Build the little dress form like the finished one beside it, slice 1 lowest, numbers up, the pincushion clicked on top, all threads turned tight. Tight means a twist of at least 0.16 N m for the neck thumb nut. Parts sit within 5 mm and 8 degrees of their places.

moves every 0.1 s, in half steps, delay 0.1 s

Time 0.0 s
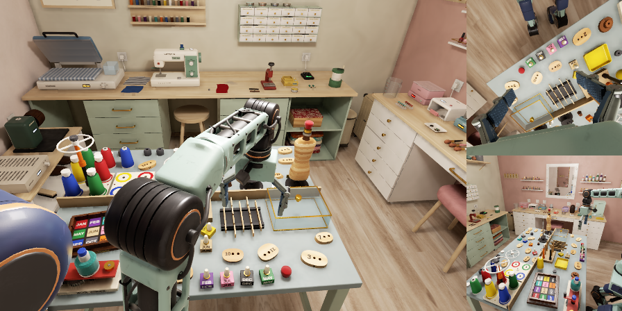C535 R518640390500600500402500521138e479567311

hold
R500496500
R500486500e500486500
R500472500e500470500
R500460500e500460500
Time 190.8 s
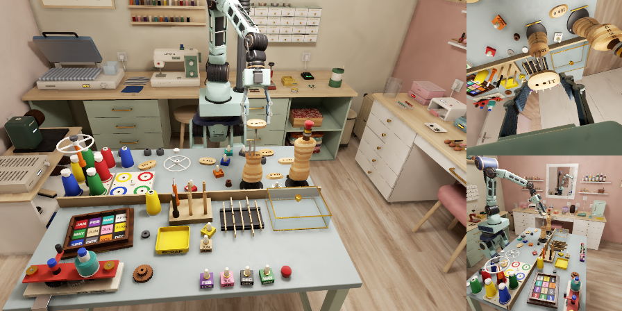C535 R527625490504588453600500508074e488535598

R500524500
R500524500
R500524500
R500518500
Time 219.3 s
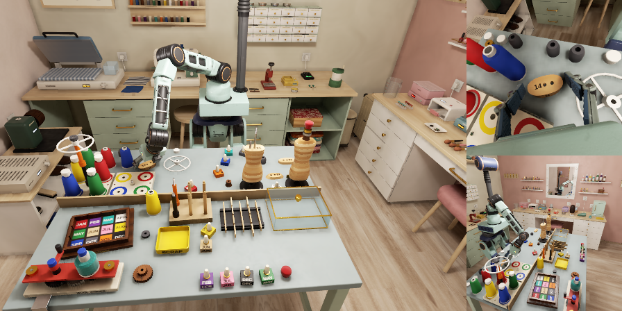C535 R406700523461577550579500561098e440586552

hold
hold
hold
R502500501500498500483
hold
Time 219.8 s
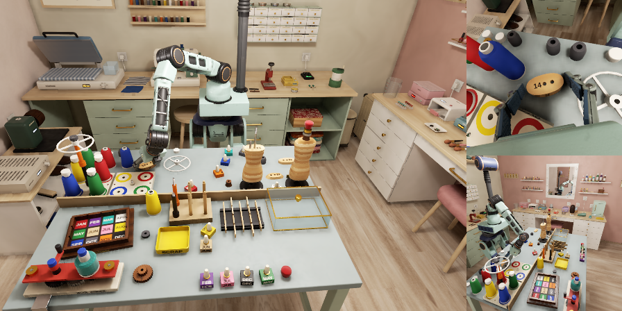C535 R406701522461578550579500561098e440587551

R500498500500500500500
R498500499
hold
hold
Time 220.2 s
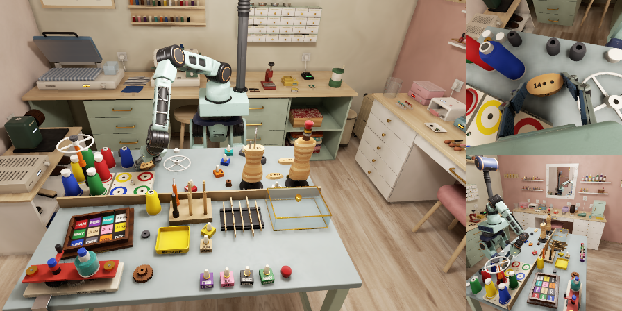C535 R406701522461578550579500562086e440586552

R503486499500500500492
R506462499500498500500
R519442495500488500500
R541440490500476500504
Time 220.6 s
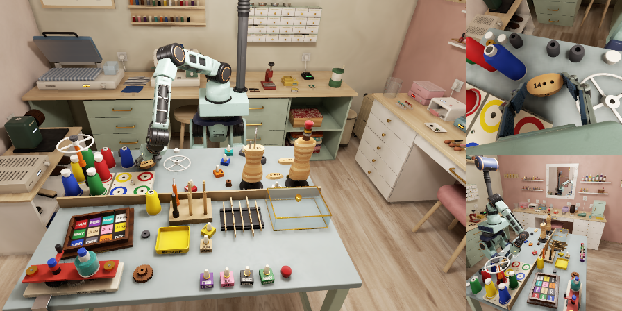C535 R406697522461578549578500562085e441583553

R554442484500466500500
R558448482502464501500e535446519
R560452483502464501500
R559454485501466498500
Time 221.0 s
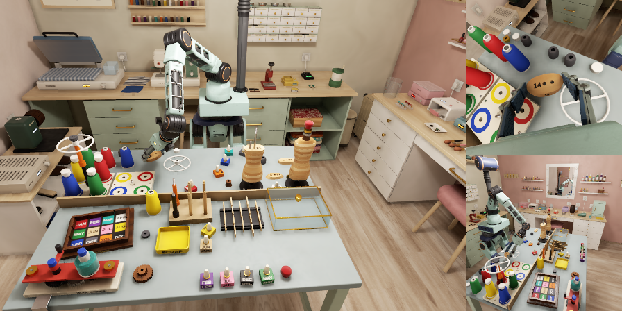C535 R417684519450578538561501579085e449570557

R563452482501464498500
R560452483500464500500
R560452483500464500500
R560452483500464500500
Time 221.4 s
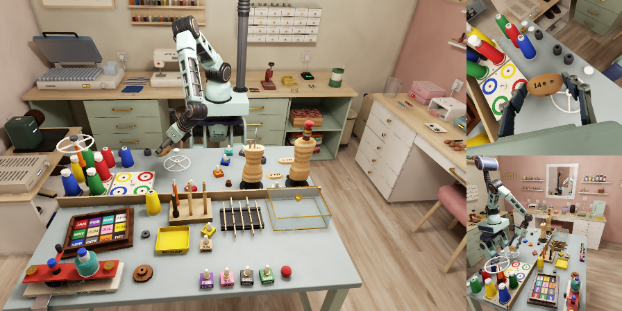C535 R431674515441578523537501593085e457559562

R558452482502464501500
R560454483503466499500e525468532
R560454483501464498500e524468536
R559452485500464500500e527466540
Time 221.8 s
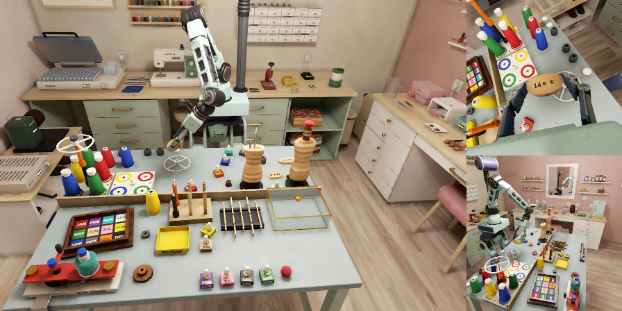C535 R444663512437578506510500599085e465551569

R560452483500464500500
R561452481500464500500
R562454484500464500500
R562456484500464500500
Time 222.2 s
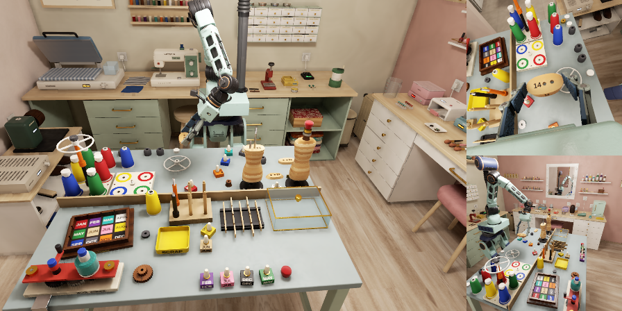C535 R458653508438578488482500598085e471544578

R560456483500464500500
R560458483501464498500
R560460483501464498500
R563460482500462500500
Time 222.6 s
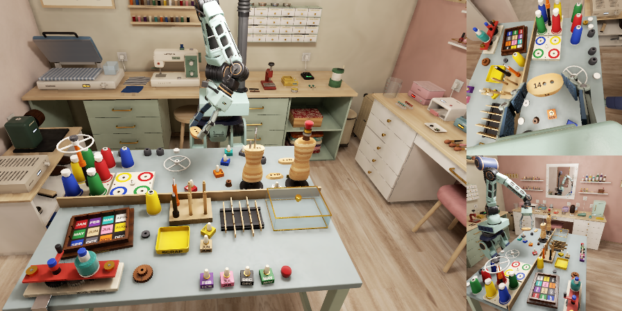C535 R471643504444578472456500590085e476538588

R560462483500464500500
R560464483500464500500
R560466483500462500500
R562468484500462500500
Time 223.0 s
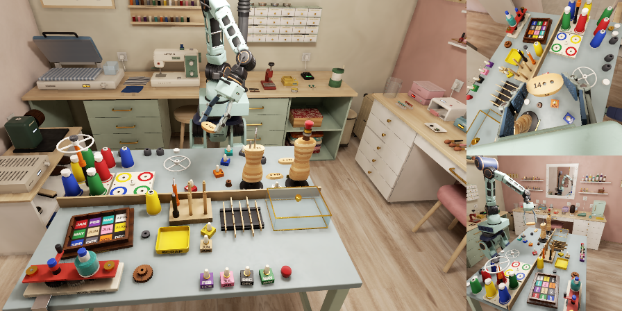C535 R485635501454578458432500574085e481535597

R562470484498464499500
R560472483498464499500
R560474483500462500500
R560478483500462500500
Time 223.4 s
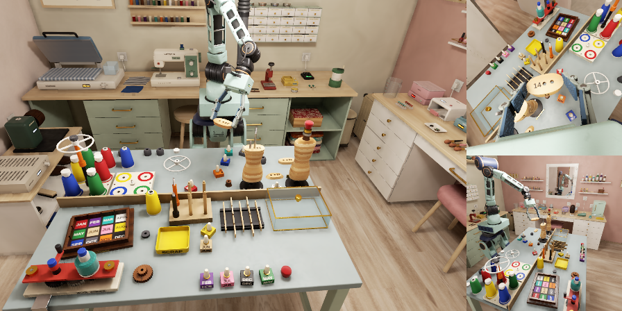C535 R498628497467577446415500552085e485533605

R559480485500464500500
R559482485501464498500
R562482484501462498500
R560484483498462499500
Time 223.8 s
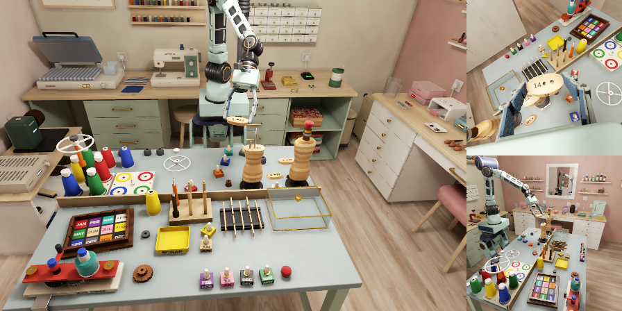C535 R511623494484578439403500526085e488533608

R556486485498464499500
R552490488500466500500e484502488
R541502490500474500500e479504477
R523518493500486500500
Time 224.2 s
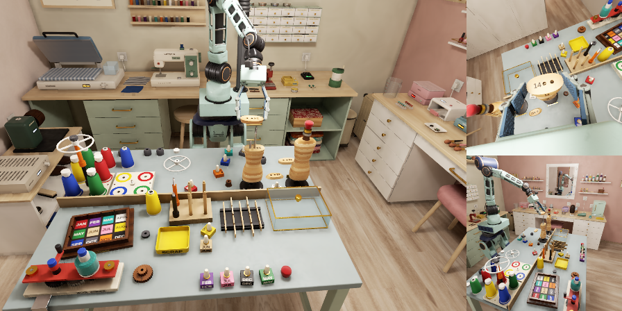C535 R524620491501578437400500499085e486533608

R513522498500494500500
R503512499
hold
hold
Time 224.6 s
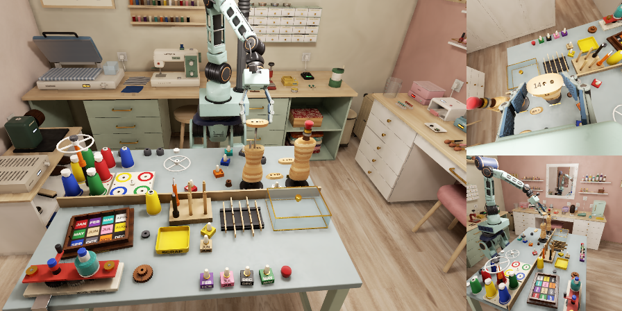C535 R527623490505578437400500492085e484533604

R498504499501498498500
R497510498
R497514498498498499500
R500516500
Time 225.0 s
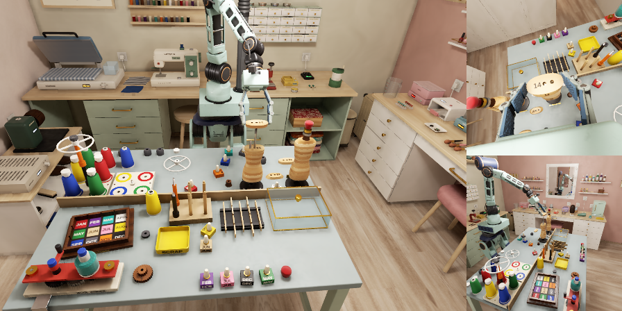C535 R527624490506578437400501492085e483534603

R501520503
R500524500
R498524499
R498524499
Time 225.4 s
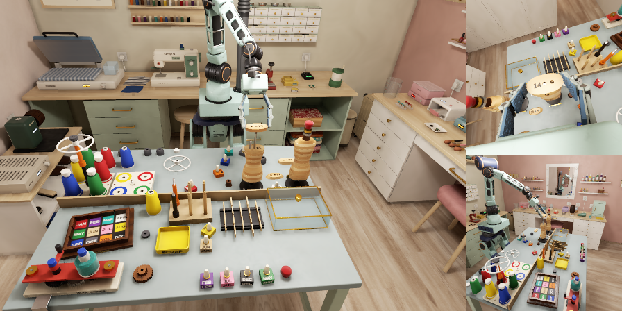C535 R527629490506577437400501491085e482534601

R498518499
R498512499
R500506500
R499502502502500501500
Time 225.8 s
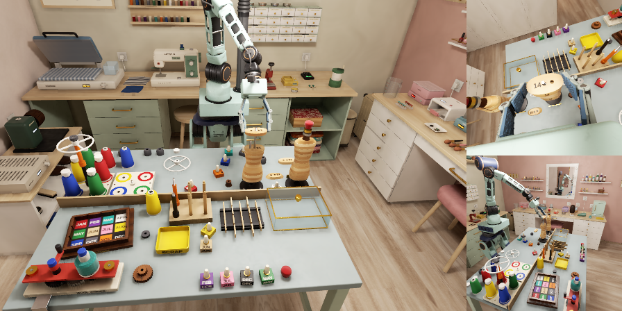C535 R527633490507577437400501491085e482535599

R501502503
R502504504
hold
hold
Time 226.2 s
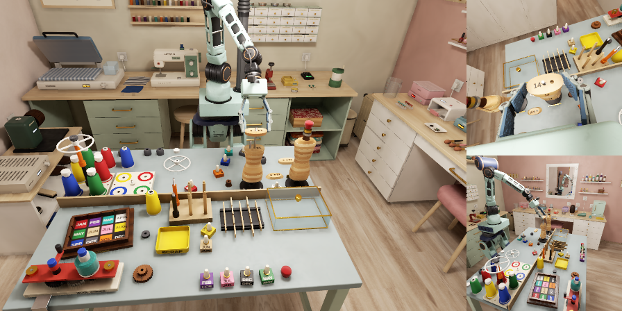C535 R527633490506577437400501491085e482535598

R502502501
R500502500
hold
hold
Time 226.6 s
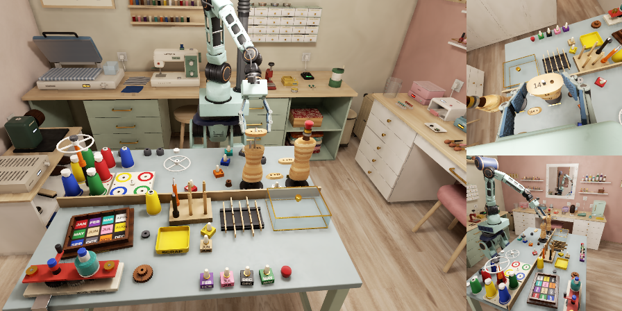C535 R527634490506578437400500491085e482535598

R500500500
hold
R500504500
R498520499
R498536499
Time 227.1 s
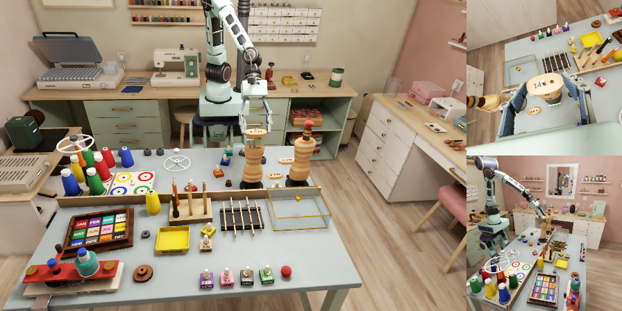C535 R527634490506578437400501491085e482535598

R498538499
R500532500
R500536500
R500544500
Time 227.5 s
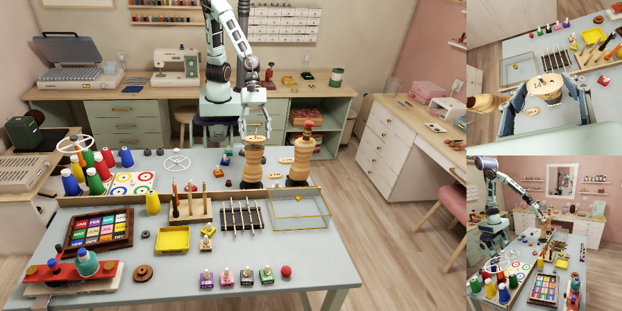C535 R527642490506578437400501491085e482536593

R500538500
R500524500
R499512502
hold
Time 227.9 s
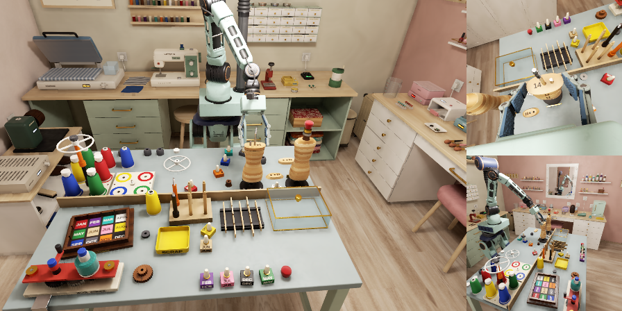C535 R527649490506578437400501491085e482538588

hold
R500500500
R500500500500500500511
hold
hold
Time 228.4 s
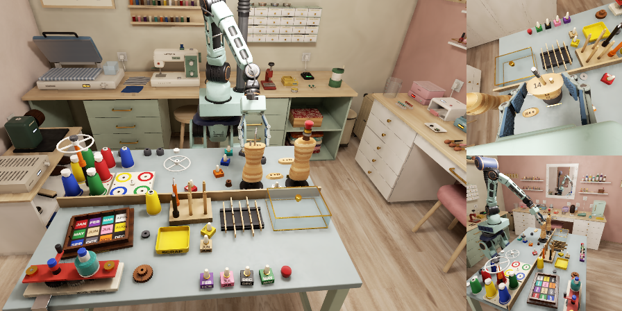C535 R527650490506578437400500491086e482538587

hold
R501496503
R499480516
R499466532500502500500
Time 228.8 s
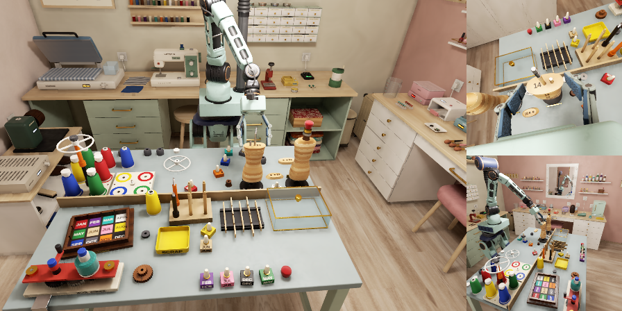C535 R527649490506578437400500491097e482538588

R512472545503514499500
R526494549507526500500
R536520544509532501500
R539534536507536500500
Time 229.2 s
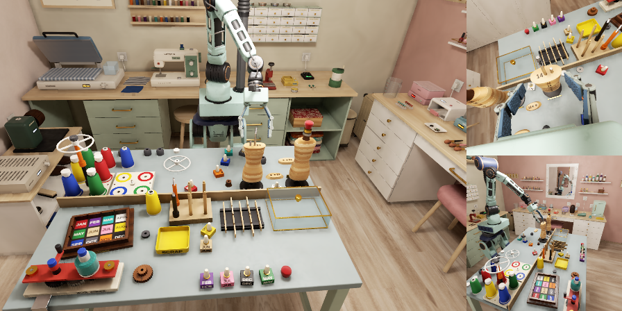C535 R529644499500579439400501501097e486535596

R539540531507536500500
R538538530508534498500
R538540533509536496500
R539538531508536498500
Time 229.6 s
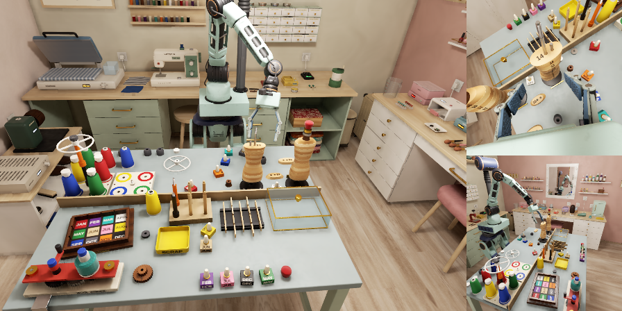C535 R537652506485582446404500527097e491540583

R541540533507534497500
R539538531507534497500
R538538533508536495500
R539540531506536494500e539540456
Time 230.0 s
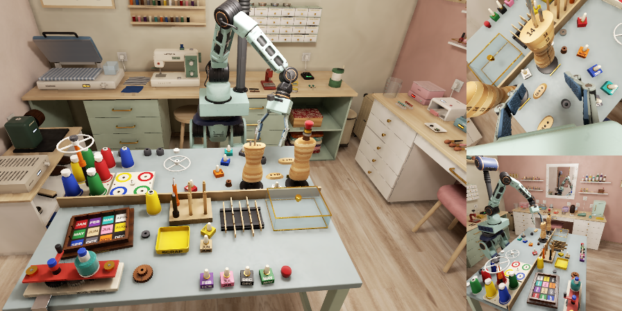C535 R546661514473586456415500552097e500548571

R539540531506534494500
R539538531506534494500
R539536531506534494500
R541538533504534493500
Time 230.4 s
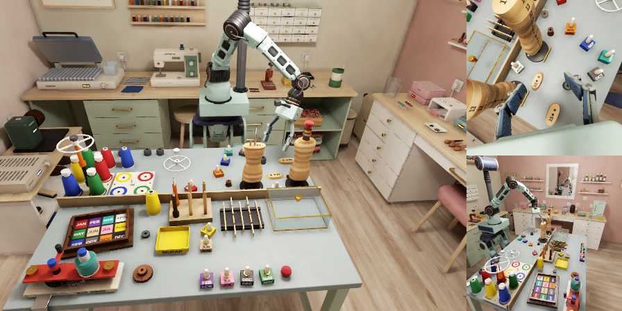C535 R555669520466589468432500573097e509556563

R539540531504534493500
R539538531504534493500
R538538533504536493500
R538538533504536490500
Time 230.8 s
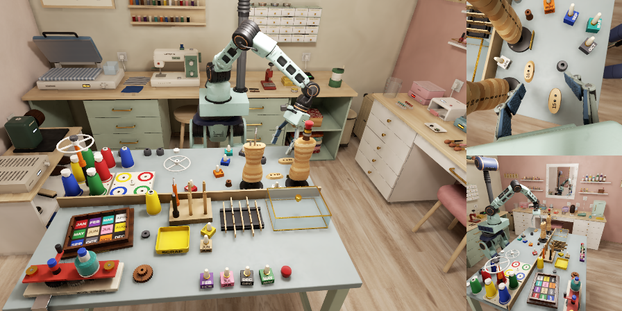C535 R563678528463591481454500589097e518565558

R539536531504534490500
R539534529503532492500
R530530523501526494500
R520520517500516496500
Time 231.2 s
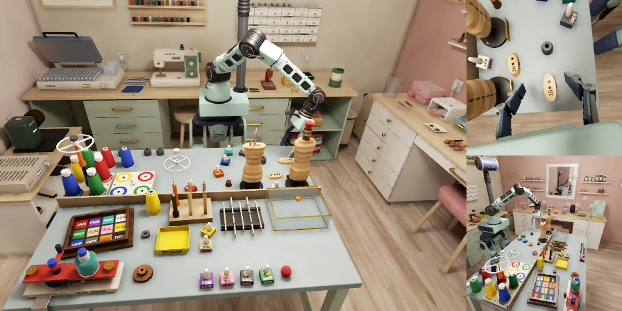C535 R572686535465593493479500598097e525572556

R509508508499508497500
hold
hold
hold
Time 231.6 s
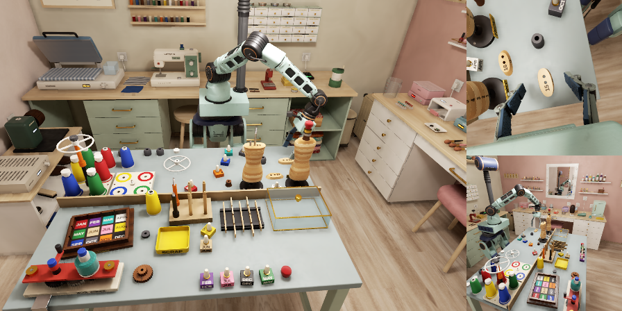C535 R575689537466594495487500599097e527574556

R500518500500500500460e499512490
R500536500
R501546498
R501542498
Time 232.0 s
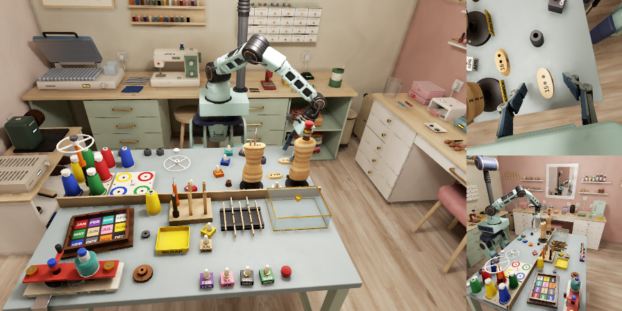C535 R574694537466594495487500599084e528576554

R500532500
R500520500
hold
hold
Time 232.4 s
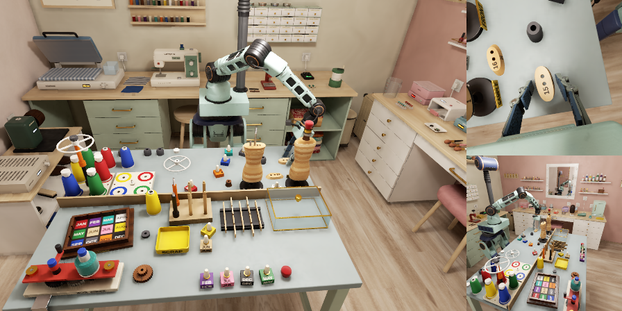C535 R575700537466594495487500599057e530580553

hold
R500500500500500500482
hold
hold
hold
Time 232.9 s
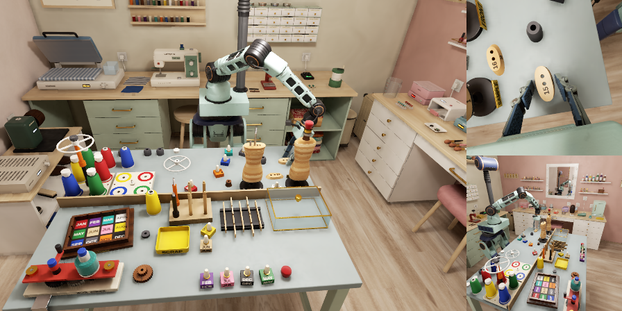C535 R575700537466594495487500599049e530580553

hold
hold
R498486499501500498494
R497460498
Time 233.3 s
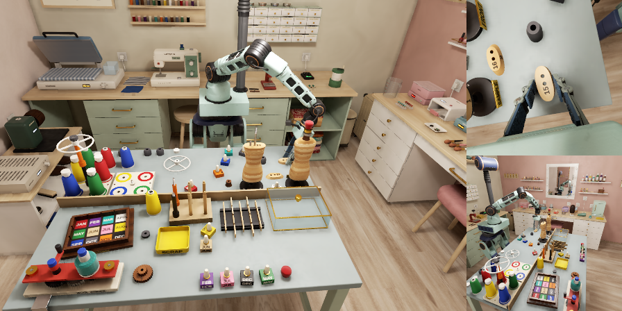C535 R575700537466594495487500599043e530580553

R485436491500500500500
R470420479
R456412468
R450412467e443452512
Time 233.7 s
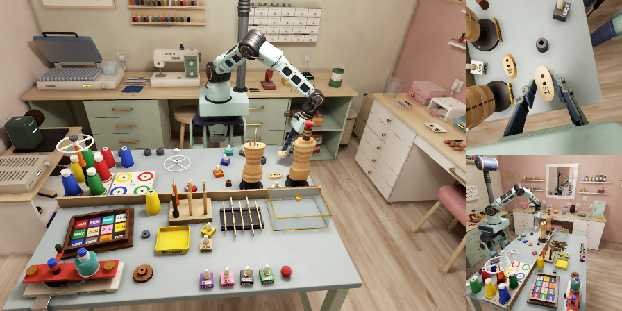C535 R570685533467594495487500599043e524572555

R448414466e445456513
R449414464501502503500
R449414464
R449414464500502500500
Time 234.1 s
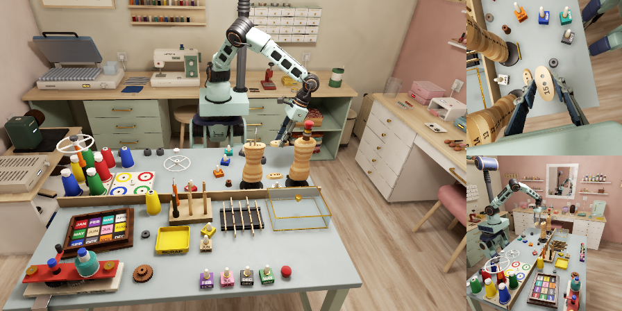C535 R559666526467594496488500599043e511561558

R451416462
R450414459
R448416458501502503500
R449420457
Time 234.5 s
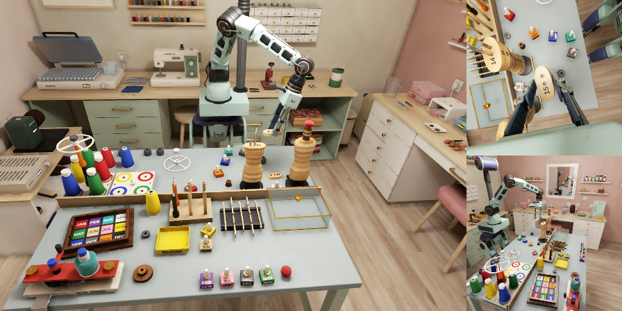C535 R548647517467594496489500599043e502553564

R451422453e474490507
R450422448499502502500e476496501
R451430439
R456440430499502502500
